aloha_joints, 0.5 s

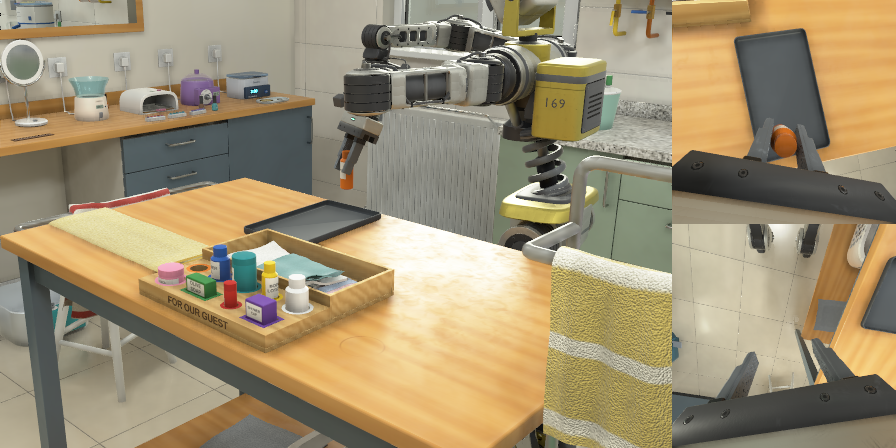R joints 100 10 -92 86 -80 90 -121, 429 25 183, 0 1 -100, -31 95 1, 75. L joints 91 74 -95 141 67 -101 -54, 324 321 129, 21 35 -91, 87 -49 1, 30. Torso joints 431. Base. Camera -643 1752 553, 54 -78 -31, -82 -57 1
[1.596, 1.298, -1.667, 2.463, 1.177, -1.770, -0.940, 0.27, 1.744, 0.167, -1.602, 1.503, -1.398, 1.575, -2.119, 0.68, 0.431, 0.000, 0.000, 0.000]

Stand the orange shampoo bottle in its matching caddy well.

[1.574, 1.590, -1.638, 2.344, 1.122, -1.651, -1.274, 0.24, 1.744, 0.167, -1.602, 1.503, -1.398, 1.575, -2.118, 0.68, 0.431, 0.000, 0.000, 0.000]
